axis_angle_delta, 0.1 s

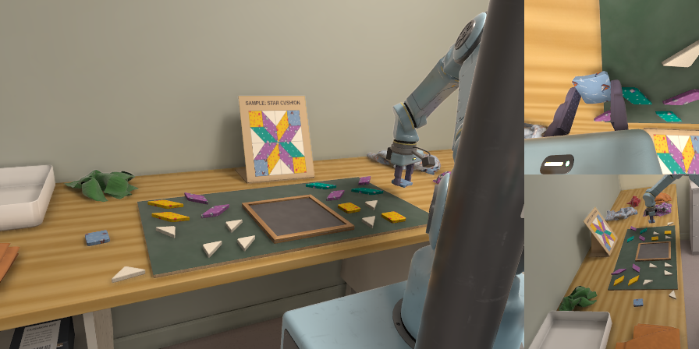R 552 -341 64, 0 0 -100, -25 97 0, 45. Base. Camera -214 424 405, 87 -37 -32, -38 -92 4

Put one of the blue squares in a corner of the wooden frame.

position: 1.2 4.9 0.1; rotation: 0.00 0.00 -1.00 17.9; gripper: 4.4
base: 0.0 0.0 0.0
